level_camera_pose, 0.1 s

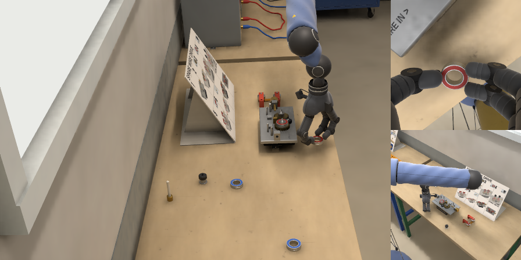R 310 1083 1651, 0 100 -1, 78 0 62, 29, tips 0 -29 159, 15 21 160, -15 23 160. Base. Camera 1124, -4 52 85, 100 8 0
R578771663500600499578500562029t500500500i500500500m500500500 B500500500

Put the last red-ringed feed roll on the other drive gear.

R573762669500600499586500551014t500510496i500494497m500493497
